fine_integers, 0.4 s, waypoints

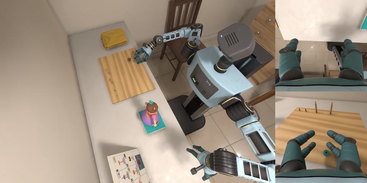R 360 -447 88, 87 16 -46, 18 -98 0, 30, tips 19 -23 131, 19 23 131, -19 23 131, -19 -23 131. L 377 361 211, 0 0 -100, 0 -100 0, 112, tips 19 66 131, 19 -66 131, -19 -66 131, -19 66 131. Base. Camera 635 244 945, -16 -43 -89, -92 39 -2
36006,-44682,8791,-25954,-2295,-15783,2977,1858,-2312,13118,1857,2285,13094,-1857,2271,13123,-1857,-2331,13123,37651,36124,21083,-31413,-1,18,11170,1856,6610,13104,1857,-6608,13104,-1857,-6608,13104,-1857,6612,13102,0,0,0

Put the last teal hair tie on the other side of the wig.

35283,-46801,5471,-26092,-2176,-15763,3009,1858,-2308,13121,1857,2274,13098,-1857,2348,13130,-1857,-2352,13055,37680,36106,21098,-31408,-1,38,11170,1856,6611,13104,1857,-6608,13104,-1857,-6608,13104,-1857,6614,13101,-9,-6,-3
